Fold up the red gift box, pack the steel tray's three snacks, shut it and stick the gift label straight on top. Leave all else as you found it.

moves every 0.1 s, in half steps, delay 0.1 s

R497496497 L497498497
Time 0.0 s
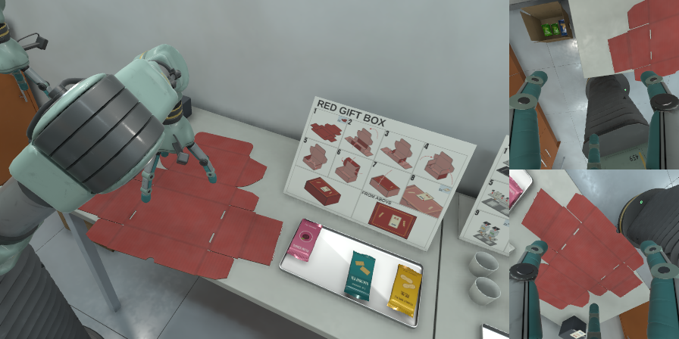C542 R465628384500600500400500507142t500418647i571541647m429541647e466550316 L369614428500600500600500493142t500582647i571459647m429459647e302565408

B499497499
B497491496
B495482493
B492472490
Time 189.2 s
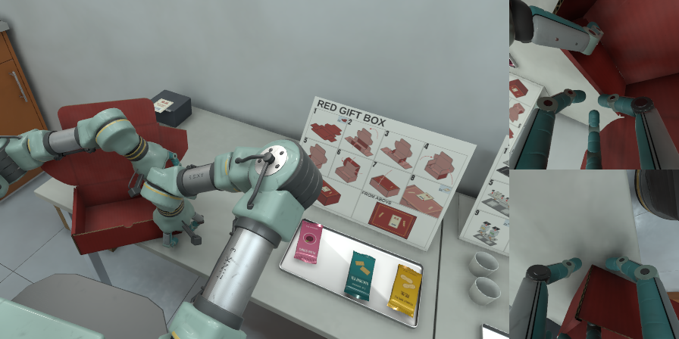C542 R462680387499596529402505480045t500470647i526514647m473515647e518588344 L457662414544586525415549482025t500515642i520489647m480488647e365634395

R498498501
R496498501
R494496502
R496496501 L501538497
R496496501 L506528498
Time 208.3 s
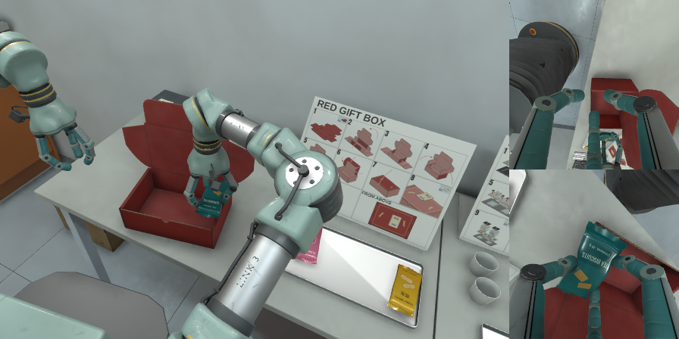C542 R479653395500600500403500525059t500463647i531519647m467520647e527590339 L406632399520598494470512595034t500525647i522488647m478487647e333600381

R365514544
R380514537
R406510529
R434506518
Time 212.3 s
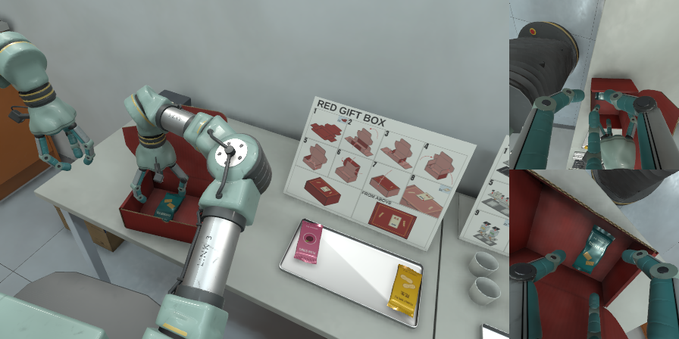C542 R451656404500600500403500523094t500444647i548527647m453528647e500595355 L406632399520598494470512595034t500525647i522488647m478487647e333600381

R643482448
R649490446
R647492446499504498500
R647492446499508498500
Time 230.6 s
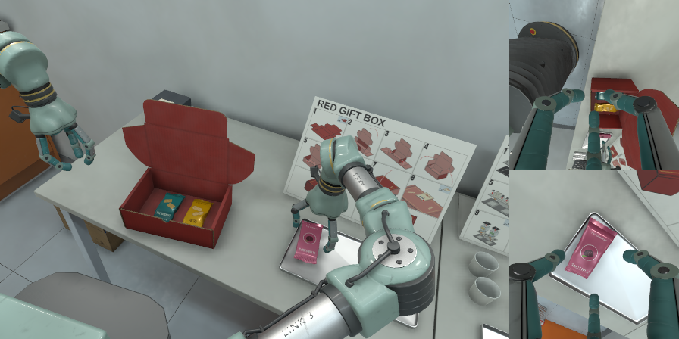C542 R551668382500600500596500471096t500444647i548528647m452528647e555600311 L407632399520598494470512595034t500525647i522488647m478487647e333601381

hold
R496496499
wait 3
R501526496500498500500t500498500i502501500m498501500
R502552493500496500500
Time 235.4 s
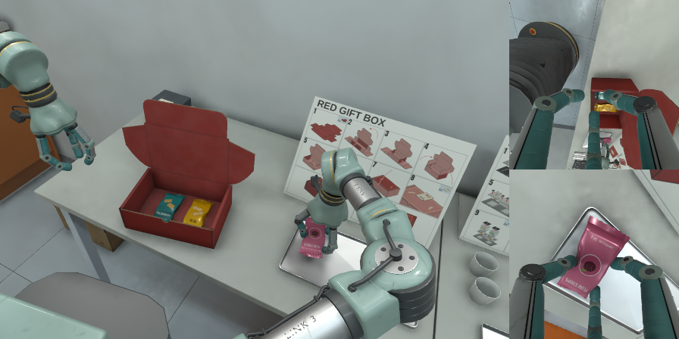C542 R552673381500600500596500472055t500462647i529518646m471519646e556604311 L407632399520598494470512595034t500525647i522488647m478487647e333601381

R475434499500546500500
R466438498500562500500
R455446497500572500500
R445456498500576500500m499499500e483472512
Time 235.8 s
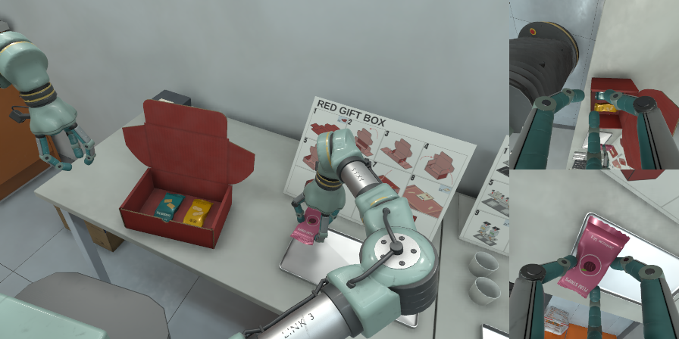C542 R547662381500600500583500444055t500462647i529518646m471519646e554598311 L407632399520598494470512595034t500525647i522488647m478487647e333601381

R437466499500578500500e483476514
R432474498498578501500
R429480499498578501500
R429484499500580500500
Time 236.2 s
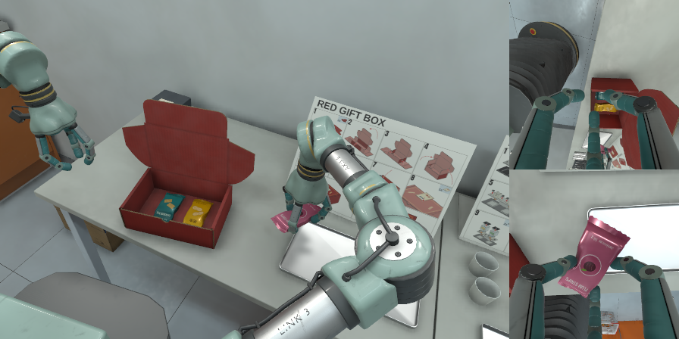C542 R536656381500600500547500411055t500462647i529518646m471519646e552594312 L407632399520598494470512595034t500525647i522488647m478487647e333600381

R427488502500580500500
R427488502500578500500
R426488504500578500500
R426488506500578500500
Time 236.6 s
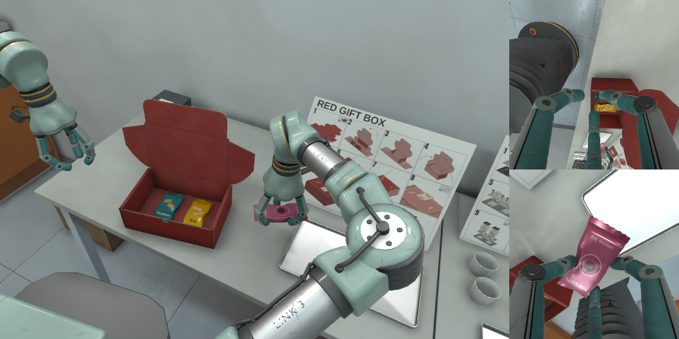C542 R522654381500600500498500400055t500462647i529518646m471519646e549592315 L407632399520598494470512595034t500525647i522488647m478487647e333601381

R427490508500578500500
R428492512500578500500
R429494515500580500500
R430496517501580502500
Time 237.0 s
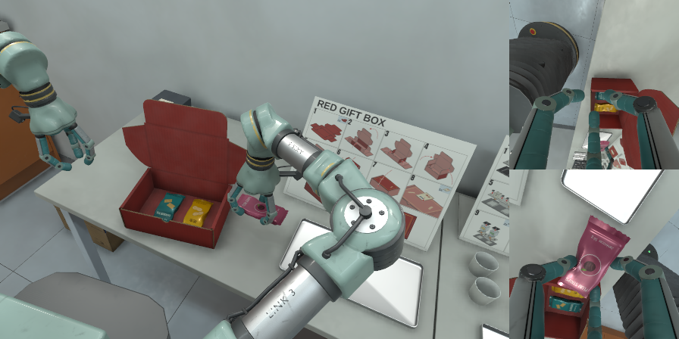C542 R509653383500600499450500413055t500462647i529518646m470519646e545591322 L407632399520598494470512595034t500525647i522488647m478487647e333601381

R431496521501578502500
R432496523500578500500
R434496524500578500500
R434496524500578500500
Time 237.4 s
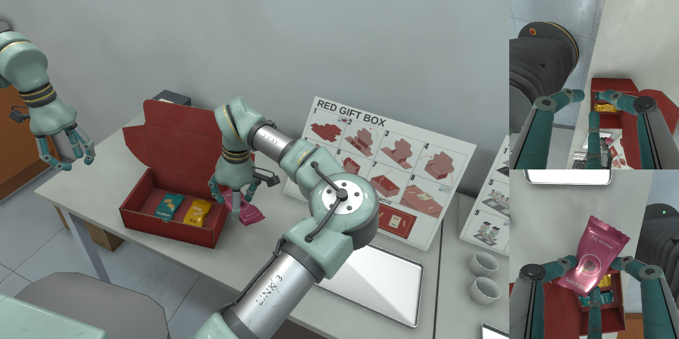C542 R496652388500600499415500448055t500462647i529518646m471519646e538592330 L407632399520598494470512595034t500525647i522488647m478487647e333601381

R436500524500578500500
R437500526500580500500
R437502526502576499500
R437504526503568501500
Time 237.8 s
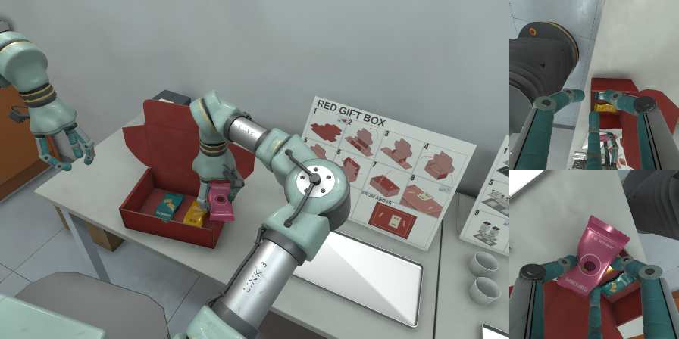C542 R484653393500600499400500496055t500462647i529518646m470519646e530592338 L406632399520598494470512595034t500525647i522488647m478487647e333600381

R438504523503548501500
R439506521500526500500
R439508521
R439508521500502500500
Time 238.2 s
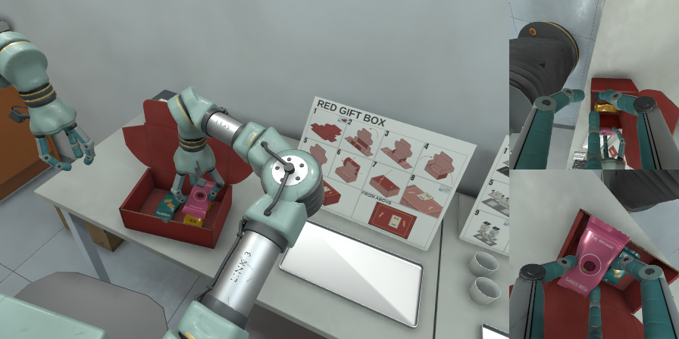C542 R472654398500600500403500523055t500462647i529518646m471519646e522594345 L406632399520598494470512595034t500525647i522488647m478487647e333600381

R441508520
R446508517
R456506514
R468504510
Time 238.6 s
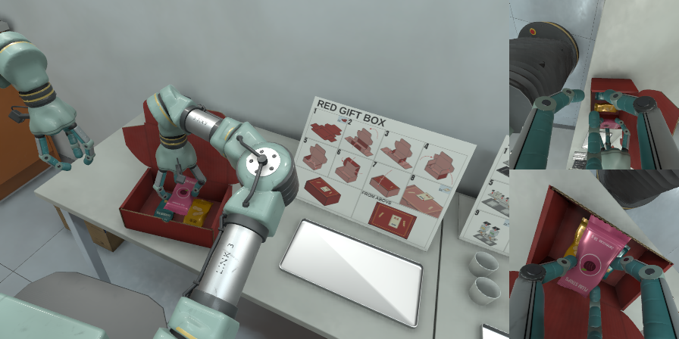C542 R462656401500600499403500524055t500462647i529518646m470519646e512595350 L406632399520598494470512595034t500525647i522488647m478487647e333600381

R479502506
hold
hold
hold
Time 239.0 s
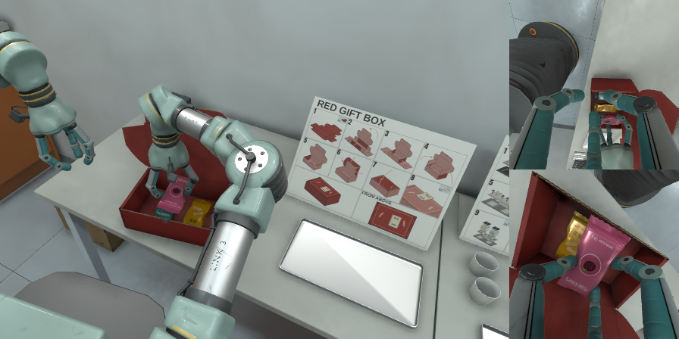C542 R458657403500600500403500524055t500462647i529518646m470519646e508596353 L406632399520598494470512595034t500525647i522488647m478487647e333600381

hold
hold
R503496495
hold
hold
R503498497
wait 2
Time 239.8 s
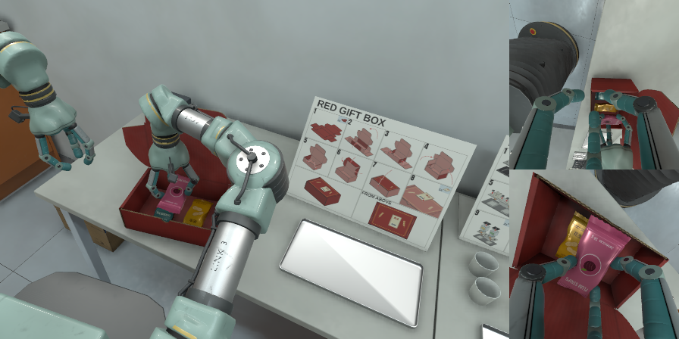C542 R458657403500600500403500524055t500462647i529518646m470519646e508596352 L406632399520598494470512595034t500525647i522488647m478487647e333600381

hold
R502530499
R503564503
R504584505
R504576505
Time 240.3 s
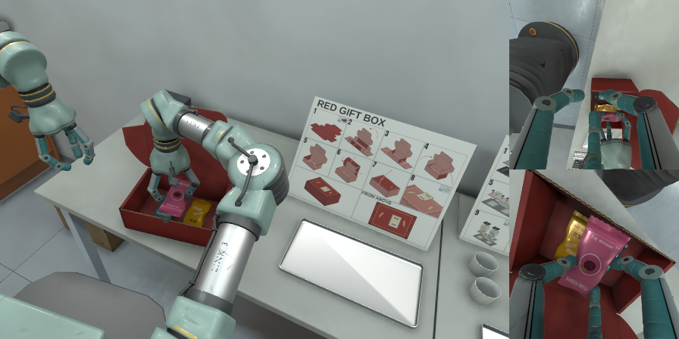C542 R458662403500600500403500523055t500462647i529518646m470519646e509600353 L406632399520598494470512595034t500525647i522488647m478487647e333600381

R501558504
R500540500t500502499i501499500
R500520500t500499499i504501500m496500500
Rt500493500i509504501m491503501
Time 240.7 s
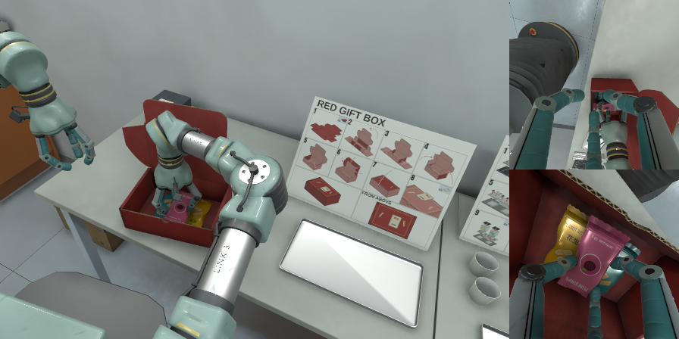C542 R459675404500600500403500524056t500462647i529518646m470519646e509608356 L406632399520598494470512595034t500525647i522488647m478487647e333601381

Rt500490500i512506500m488505500
Rt500491500i511505500m490505500
Rt500495500i506503500
hold
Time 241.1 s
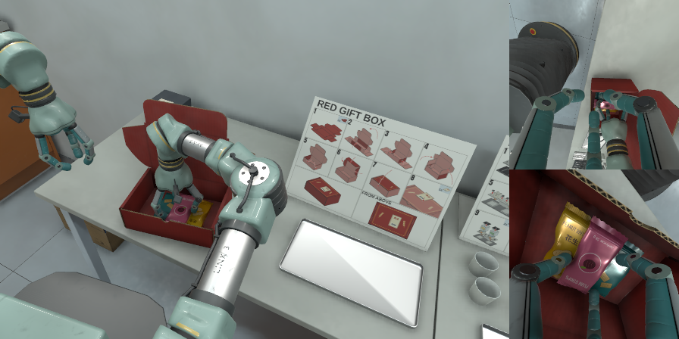C542 R459676405500600500403500523077t500452647i540523647m460523647e509608356 L406632399520598494470512595034t500525647i522488647m478487647e333600381

hold
R499498498
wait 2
R499498496
hold
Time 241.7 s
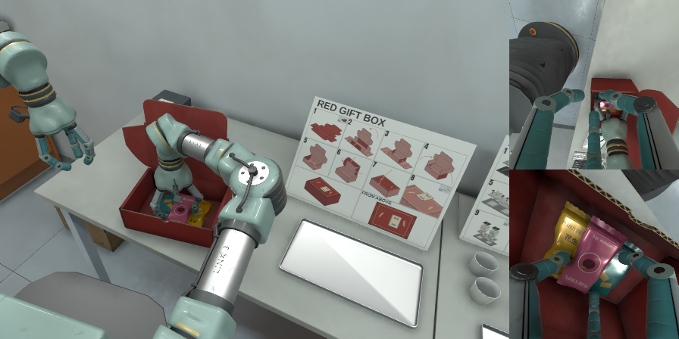C542 R458676405500600500403500523082t500451647i542525647m458524647e509608356 L406632399520598494470512595034t500525647i522488647m478487647e333601381

hold
hold
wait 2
R499460490
R499422484500496500500t500504500i497498500m504498500
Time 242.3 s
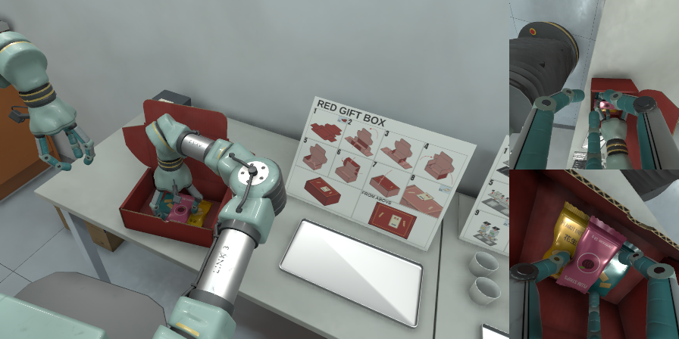C542 R458676405500600500403500523082t500451647i542525647m458524647e509608356 L406632399520598494470512595034t500525647i522488647m478487647e333600381

R510390491504472505500t500512500i490494500m510494500
R523386499503444510500t500512500i490494500m510494500 L503494501502504499500t500504500i503498500m497498500
R543390503506426513500t500512500i489494500m510494500 L514484525505524494500t500505500i504497500m496498500
R555398494508422512500t500504499i496497499m504498499 L526474551510546491500
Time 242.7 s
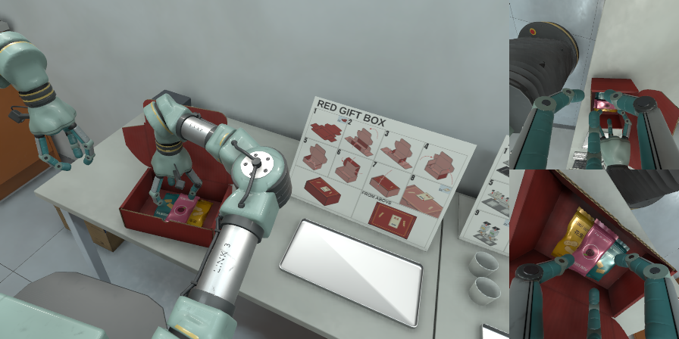C542 R459659404497600501400497508064t500461647i535520647m465520647e510598352 L406632399520598494470512595036t500526647i522487647m477487647e333600381

R571416478510420512500t500514496i482490494m518490494 L533468567512560486500i502499500
R581430463512420511500t500504500i496497500m504498500 L534464571514564485500
R586438453512420511500t500500501i501500501m500500501 L531464572516566485500
R587438448514420510500t500510497i489493496m511494496 L528464571519566486500
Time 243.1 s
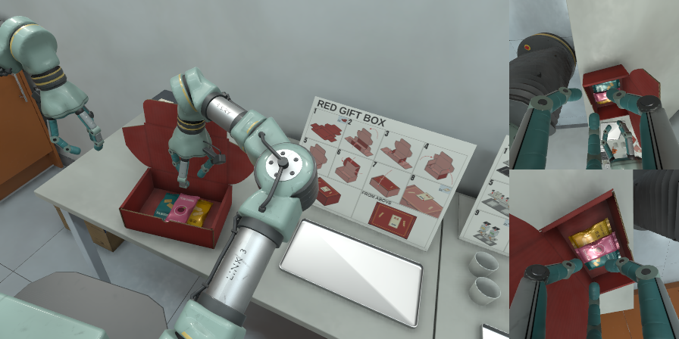C542 R471643401488599503410491458036t500473645i522513644m478513644e521591343 L411627410526596493504507600044t500530647i526485647m474485647e339597383

R587438444516420510500t500500501i501501501m499501501 L526464570520566483500
R588440448519420509500 L525466568520564483500
R587440471520422511500 L527474567522564483500
R584444501521422508500 L530484564522562485500
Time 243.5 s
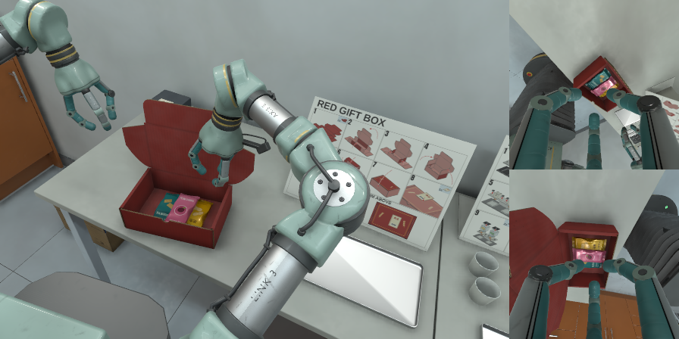C542 R487632392480598505442492419037t500473646i522513646m477513645e536587330 L416621424532594491544494589044t500530647i526485647m474485647e349592385

R575450540523422507500t500499500 L535504554522558485500
R564456564525422507500 L537522539521552485500
R553464571525428507500 L530528522517540488500
R547470569525436505500 L519522513512528492500
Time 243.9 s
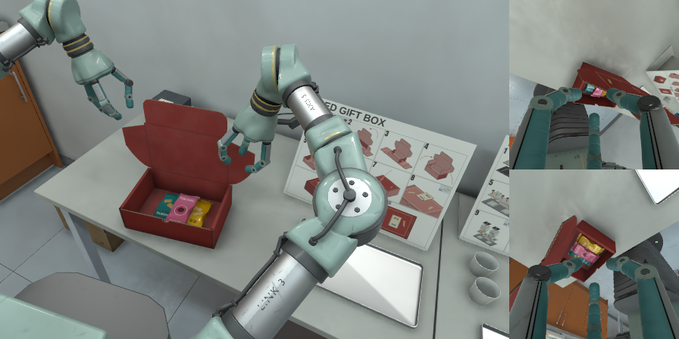C542 R501623397471595507488504401043t500470647i525515647m475515646e537586327 L423621434537592490572478565044t500530647i526485647m474485647e361592387

R535482565525440505500 L512512505507516496500
R516504564526440504500 L506504500503508497500
R499524557526446502500
R488530543521458502500
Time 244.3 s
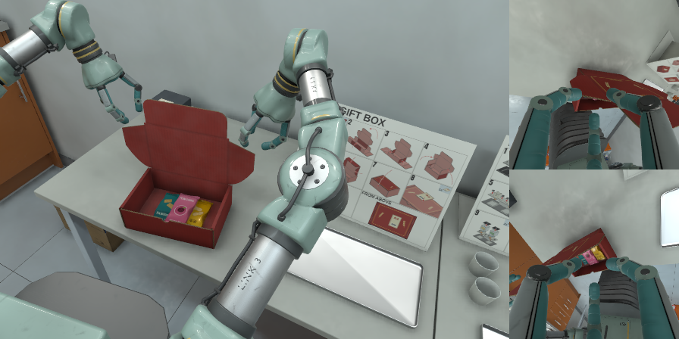C542 R508620410464593508527519406043t500470647i525515647m475515646e526587338 L426624436539591490580472554044t500530647i526485647m474485647e363594389

R487524525515472502500
hold
hold
hold
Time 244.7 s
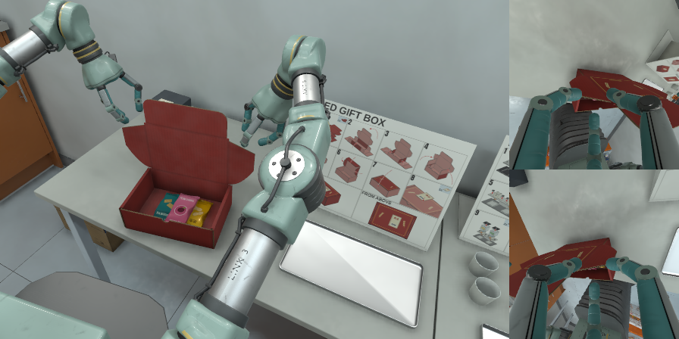C542 R506624417461591509546528416043t500470647i525515647m475515646e521591344 L426624437540591490579471553044t500530647i526485647m474485647e363595389

hold
R499500496
hold
hold
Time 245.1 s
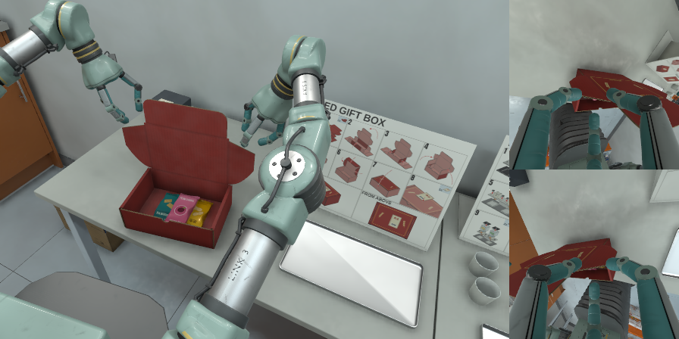C542 R506624417461591510546529416043t500470647i525515647m475515646e521591344 L426624436540591490579471553044t500530647i526485647m474485647e363595389

hold
hold
R496500493 L498498494
R493500492
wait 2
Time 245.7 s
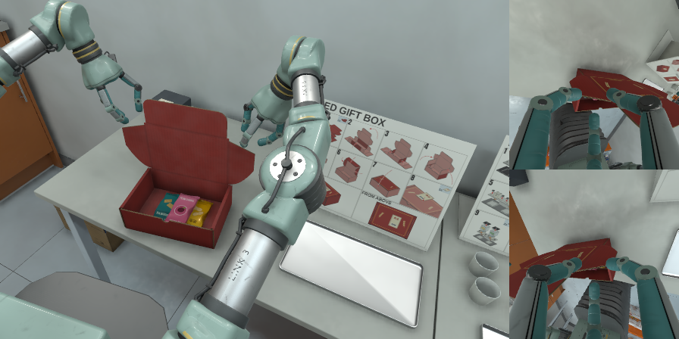C542 R506625417461591510546529416043t500470647i525515647m475515646e521591343 L426624436540591490579471553044t500530647i526485647m474485647e363595389

L499498496
hold
R498500494 L499500496
R491520497 L508520493
R479546498 L520544490502502499500
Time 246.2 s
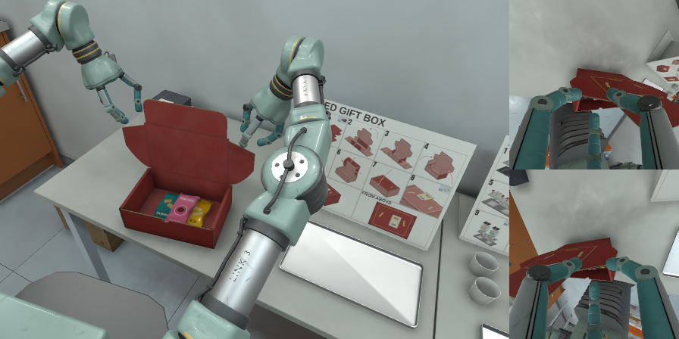C542 R506625417461591510546529416043t500470647i525515647m475515646e522591343 L426624436540591490579471553044t500530647i526485647m474485647e363595389

R469566501 L527566487502504499500
R465570502500502500500 L530570489
R476550503492520502500 L520550492492480502500
R489522504481546506500 L510522497479448506500
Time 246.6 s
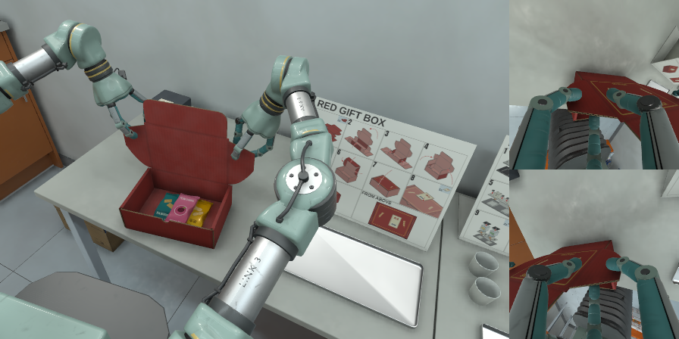C542 R500636418461592510545528415043t500470647i525515647m475515646e527596342 L431636435540591490580471552044t500530647i526485647m474485647e361601391

R501502502475566508500 L500502500473428506500
R504496499473574506500 L496498501471422507500
R504498492475578506500 L491498497475420506500
R503498489481580506500 L491498490480420504500
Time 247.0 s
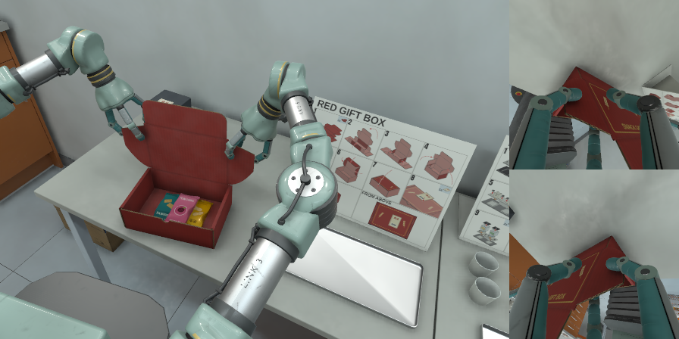C542 R500638418461592511506514401043t500470647i525514647m475515646e527598343 L431638435540591492550485585044t500530647i526485647m474485647e360604391

R500498481485582505500i500501500 L489496485486418502500
R498496473489582505500m499498500 L489496478490418501500m500502499
R492496469492584502500 L493496471492416500500i499497500
R488496468494586502500i499503500m500496500 L498496465494414500500m501504499
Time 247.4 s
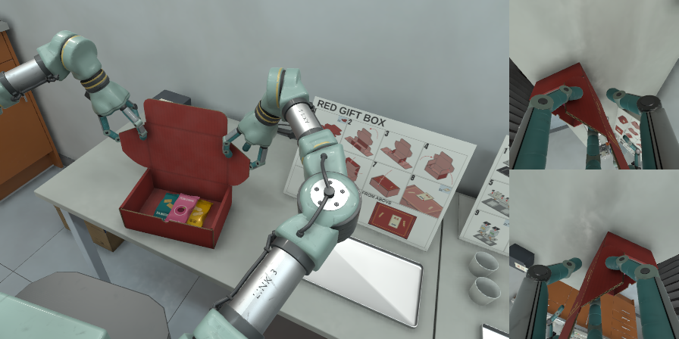C542 R501638416467592521456505410045t500470647i526513647m474518647e535598336 L429638433539592505501494600045t500530647i527488647m473482647e353605390

R482496468496584501500i499504500 L503496463496416499500i499496500m501505499
R475496472498582501500m500496500 L509496462498420501500i499496500m501505499e504498501
R468496476501576496500i500504500m500496500 L518496463501426504500i499495500m502505499e522494504
R461496483500568494500i500504500m500496499 L525496467504432505500e544482505
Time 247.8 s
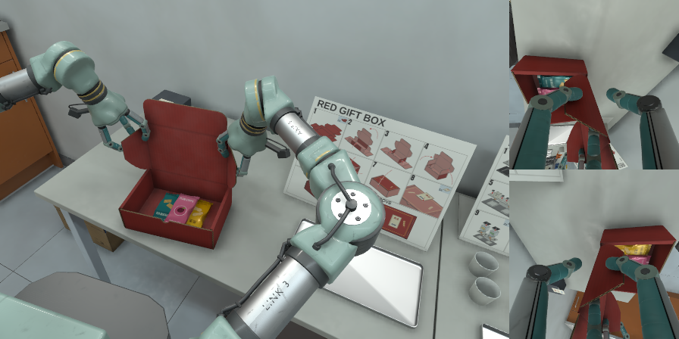C542 R498638411482592533417504444044t500470647i526514647m474516647e541596329 L430638427532592522452496587044t500530647i526486646m473485647e349605389

R455496491500554494500 L534496473504444505500
R453496498501542496500m501501500 L541496477501458504500m500499500
R454498506500528500500i498503500 L543496485498472501500i498497500
R460498512499518503500m500502501 L543498491497484499500m499498500
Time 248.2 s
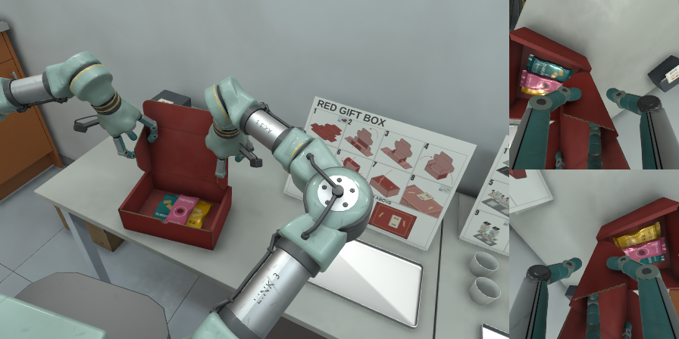C542 R490638410497593538404508474043t500470647i527515647m475513646e536590331 L436638423520593532426492567043t500530647i527485646m475487646e357602390

R472498511i498504500m499502500 L530498497499492498500m499498501
Rm499501500
R510498493501488496500 L487498500503510503500
R532496482501472491500 L462496499505528509500m499500500
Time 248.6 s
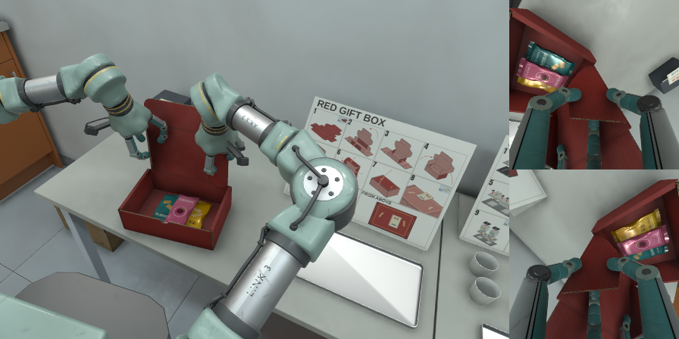C542 R486638412498593537402506479044t500470647i526516646m474515647e531589335 L441638423518593533423493563044t500530647i526484646m474485647e363601391

R550496485502450493500 L449496510504552507500i499499501
R555496494502430499500i500501500 L448496520500570500500
R547486498501430504500i500499500 L456486520499570496500i499501500
R534470496501442502500 L466470513501558496500
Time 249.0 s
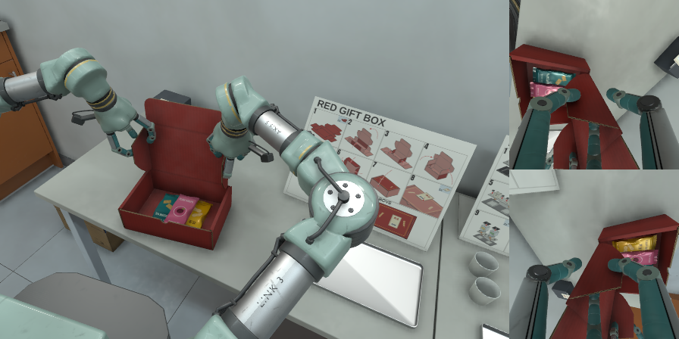C542 R494638410489593536415510448045t500470647i525518647m474515647e538592330 L432637425526593527448490585045t500530647i525483647m474485647e354602390

R524442484502462499500i500498500 L472442496502538499500i500502500
R519420473501476497500t500503500i499497500m502499500 L469422487502520499500t500502500i502501500m499499500
R504402459503484495500t500506500i497496500m504497500 L468428478491494497500t500510500i510496500m492495500
R485394452505486488500i496497500m504497500 L470452478476470491500t500512500i511495500m490494500
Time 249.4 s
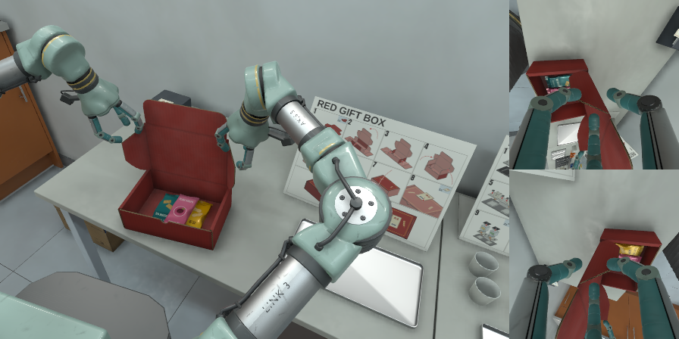C542 R499627407480592533430510429042t500472647i525515647m475515647e540590326 L427627425533592521468490594046t500531647i526484647m473484647e348599387

R460392460506482479500t500506500i496497500m504497500 L472474477462452486500
R440396477508476472500t500505500i496497500m505498500e434416497 L471480480458446486500
R421408503507472469500t500505500i496497500m505498500 L471480480459444488500
R408420526508470466500t500505500i496498500m505498500 L471480480460444491500
